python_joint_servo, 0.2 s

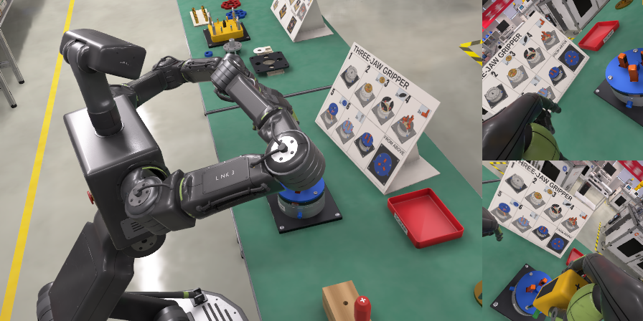R joints 116 35 -84 124 -96 100 -80, 397 -91 275, -2 5 -100, 98 -21 -3, 36, tips 15 22 124, 21 73 126, 4 72 126, -12 65 122, -27 67 110. L joints 73 42 -64 115 61 -79 38, 485 99 153, 0 0 -100, -87 50 0, 64, tips 15 7 124, 15 -100 125, 6 -43 75, -10 -40 67, -21 -39 59. Torso joints 362. Base. Camera -41 -980 1003, 27 73 -63, 89 -44 -12
right.servo_j([2.024, 0.613, -1.471, 2.167, -1.675, 1.737, -1.396])
right.gripper.move(0.036)
right.move_thumb(0.015, 0.022, 0.124)
right.move_index(0.021, 0.073, 0.126)
right.move_middle(0.004, 0.072, 0.126)
right.move_ring(-0.012, 0.065, 0.122)
right.move_little(-0.027, 0.067, 0.110)
left.servo_j([1.280, 0.725, -1.113, 2.000, 1.072, -1.382, 0.661])
left.gripper.move(0.064)
left.move_thumb(0.015, 0.007, 0.124)
left.move_index(0.015, -0.100, 0.125)
left.move_middle(0.006, -0.043, 0.075)
left.move_ring(-0.010, -0.040, 0.067)
left.move_little(-0.021, -0.039, 0.059)
torso.move(0.362)
base.move(0.000, 0.000, 0.000)

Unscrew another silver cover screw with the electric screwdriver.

right.servo_j([2.020, 0.600, -1.482, 2.165, -1.689, 1.742, -1.394])
right.gripper.move(0.020)
right.move_thumb(0.020, 0.061, 0.109)
right.move_index(0.020, 0.046, 0.117)
right.move_middle(0.004, 0.058, 0.121)
left.servo_j([1.280, 0.726, -1.113, 2.001, 1.072, -1.382, 0.661])
left.move_middle(0.006, -0.044, 0.074)
